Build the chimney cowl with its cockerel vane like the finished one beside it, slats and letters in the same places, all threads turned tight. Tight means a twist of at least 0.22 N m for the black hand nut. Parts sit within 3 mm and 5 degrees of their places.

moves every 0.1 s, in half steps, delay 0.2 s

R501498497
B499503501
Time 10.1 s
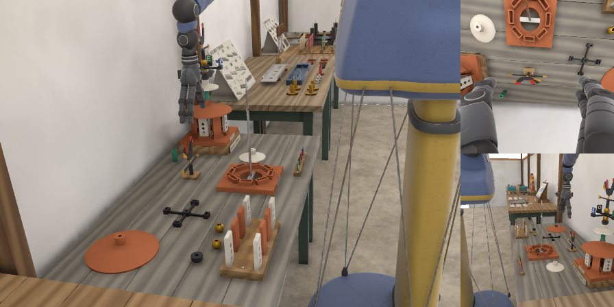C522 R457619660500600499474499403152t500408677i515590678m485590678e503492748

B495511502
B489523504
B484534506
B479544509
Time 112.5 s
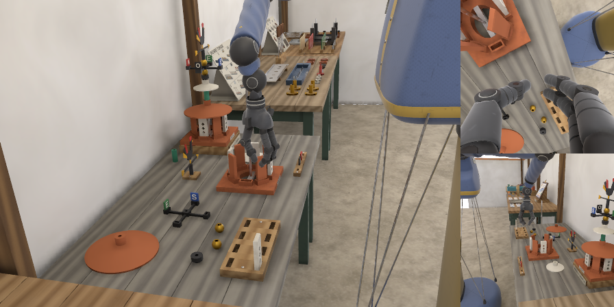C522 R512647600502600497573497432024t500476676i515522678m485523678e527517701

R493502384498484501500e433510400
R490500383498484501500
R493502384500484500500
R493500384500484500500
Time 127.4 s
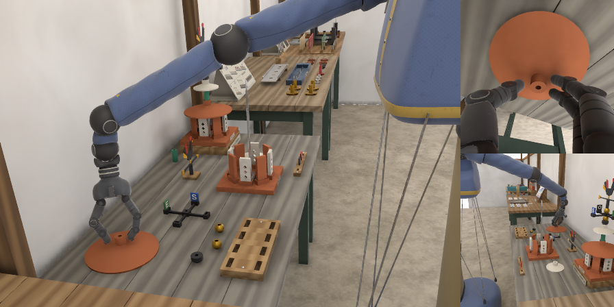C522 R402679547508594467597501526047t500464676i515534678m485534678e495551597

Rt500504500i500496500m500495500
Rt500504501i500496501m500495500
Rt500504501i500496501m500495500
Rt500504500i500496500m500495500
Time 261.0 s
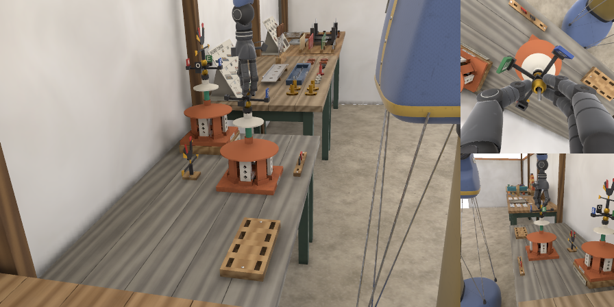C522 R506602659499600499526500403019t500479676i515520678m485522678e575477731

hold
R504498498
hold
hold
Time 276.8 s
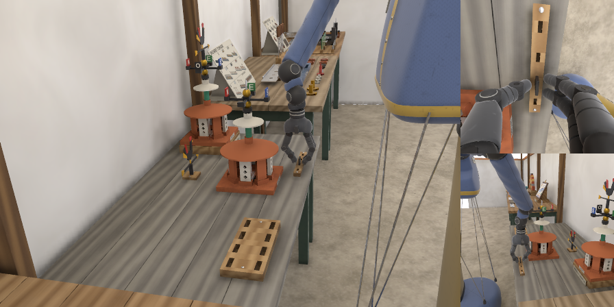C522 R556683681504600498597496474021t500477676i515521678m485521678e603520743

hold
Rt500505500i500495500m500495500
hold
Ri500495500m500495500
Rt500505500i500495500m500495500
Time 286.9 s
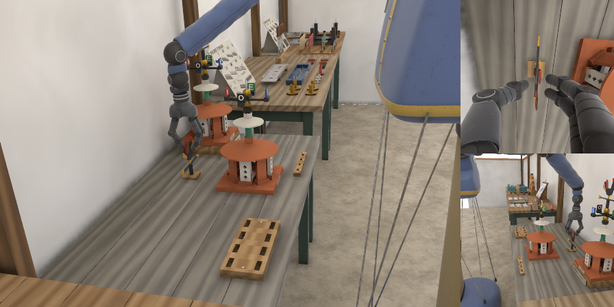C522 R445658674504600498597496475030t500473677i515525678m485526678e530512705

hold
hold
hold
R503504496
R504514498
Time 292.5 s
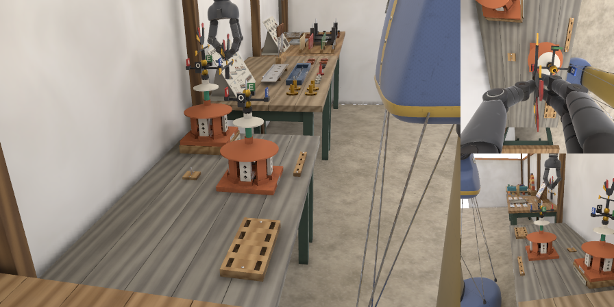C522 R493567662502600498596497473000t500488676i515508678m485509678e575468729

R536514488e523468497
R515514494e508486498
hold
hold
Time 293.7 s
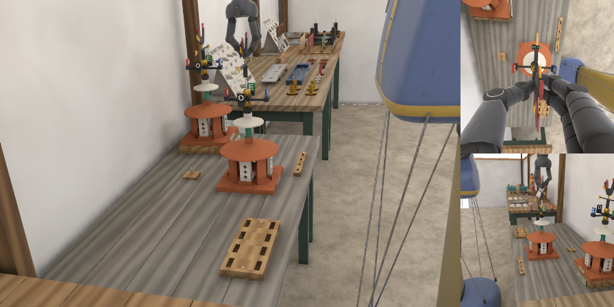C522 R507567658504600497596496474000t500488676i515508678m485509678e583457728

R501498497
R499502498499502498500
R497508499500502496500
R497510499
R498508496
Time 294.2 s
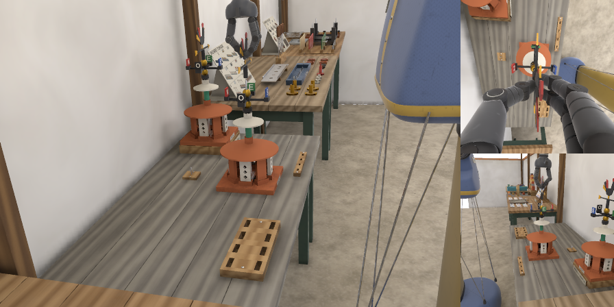C522 R506568658505600497596494473000t500488676i515508678m485509678e582457728

R501508497
R503508496
R503506496
R503504496
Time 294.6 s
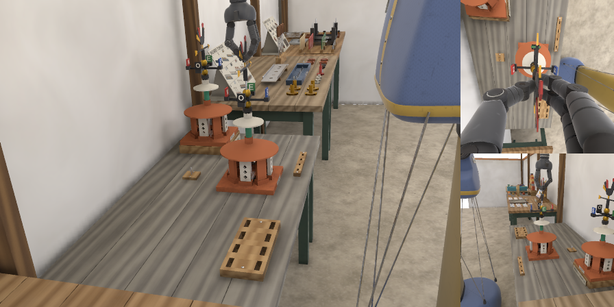C522 R506571658506600497596494473000t500488676i515508678m485509678e581458728

R501504497
hold
hold
R503496496
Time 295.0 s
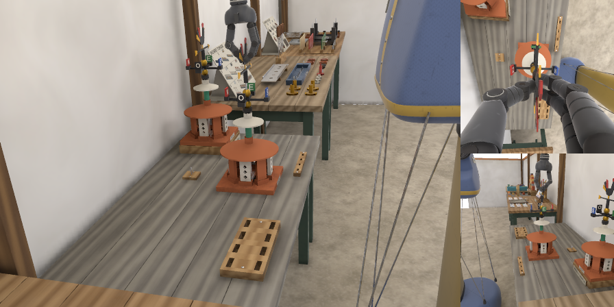C522 R506572658506600497596494473000t500488676i515508678m485509678e580459728

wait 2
R503504496
R503512496
R501520497
R501522497e496510502
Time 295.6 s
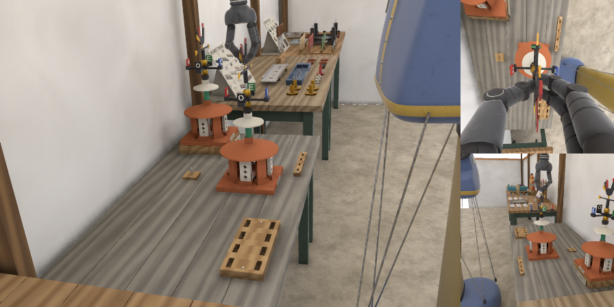C522 R506573658506600497596494473000t500488676i515508678m485509678e580459728

R502518499
R504510498
R503504496
hold
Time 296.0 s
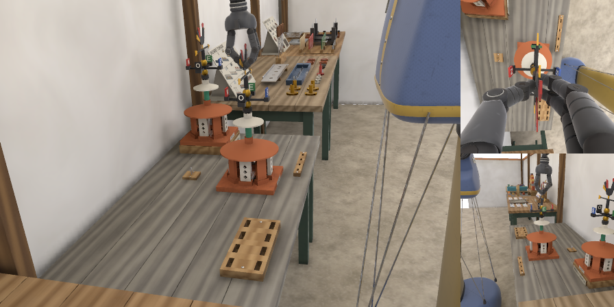C522 R506578658506600497596494473000t500488676i515508678m485509678e579461728

hold
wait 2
R502500499t500509496i500493497m500493497
Rt500499500i500499500m500499500
R503498496t500498500i500501500m500501500
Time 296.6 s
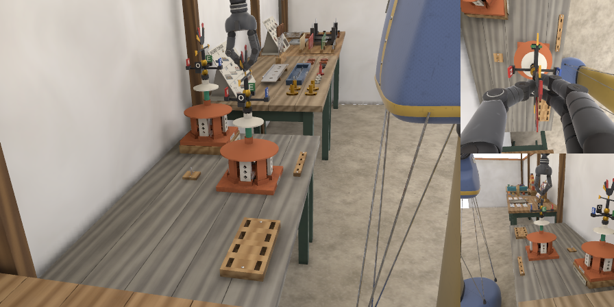C522 R506579658506600497596494473000t500488676i515508678m485509678e579461728

R503496496t500497500i500503500m500503500
R501482497t500497500i500504500m500504500
R501464497t500492500i500510500m500510500
R503438496t500485500i500517500m500517500
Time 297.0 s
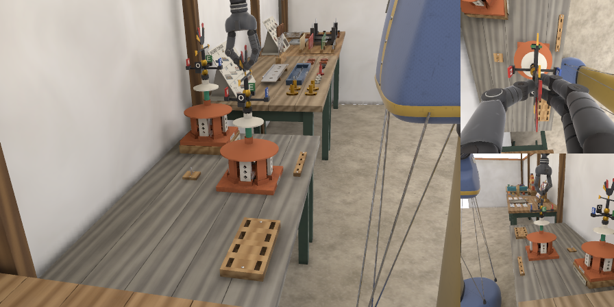C522 R506578658506600497596494473003t500485676i515510678m485511678e579461728

R503418496t500486500i500517500m500516500e522468495
R502406495m500511500e523460492
R502408492e519460490
R505426475e508446477
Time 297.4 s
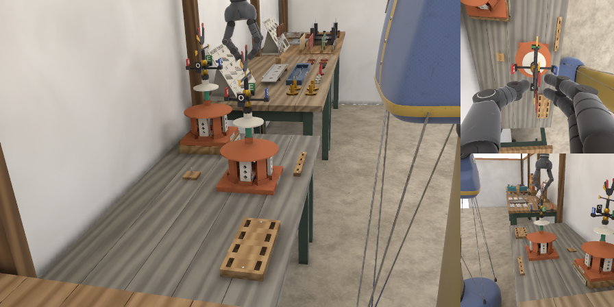C522 R506567658505600497596494473031t500472676i515525678m485525678e582457728

R508450451e495442469
R512474419e473456467
R515490397e457472466
R518504389e448480466
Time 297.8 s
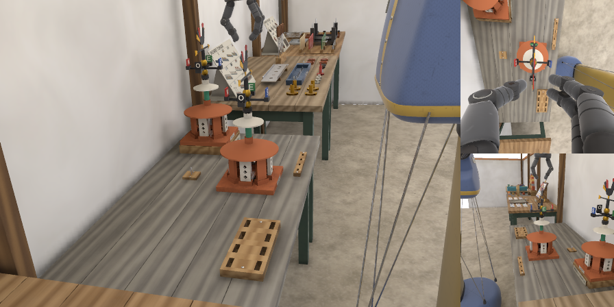C522 R507552653505600497596494473040t500468676i515531678m485530678e584445723

R517512396e446488467
R513510423e458496477
R511506451e477502490
R507502476
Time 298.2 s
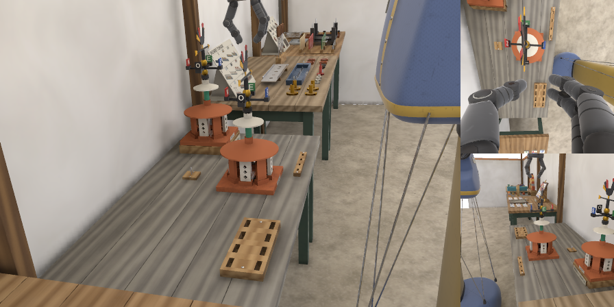C522 R510552632506600498596494473040t500468676i515531678m485530678e573438714

hold
R503498496
hold
hold
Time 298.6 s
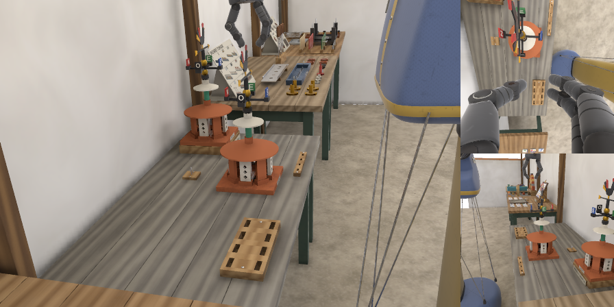C522 R511554626506600498596494473040t500468676i515531678m485530678e569438712

hold
hold
hold
hold
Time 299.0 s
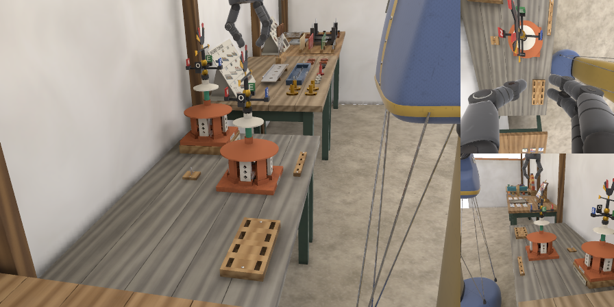C522 R511554626506600497596494473040t500468676i515531678m485530678e569438712

hold
hold
hold
hold
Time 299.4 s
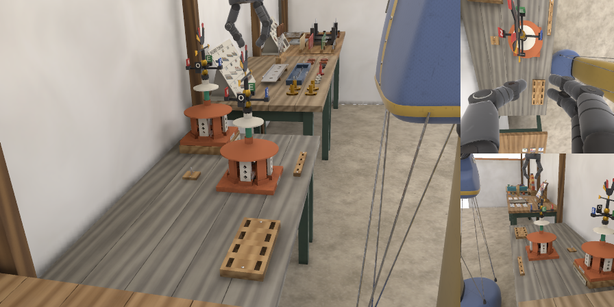C522 R511554626506600497596494473040t500468676i515531678m485530678e569438712

hold
hold
hold
hold
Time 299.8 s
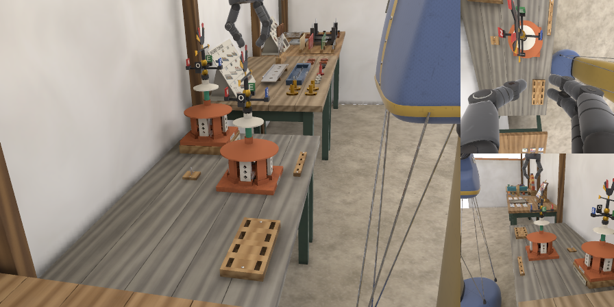C522 R511554626506600497596494473040t500468676i515531678m485530678e569438712

done
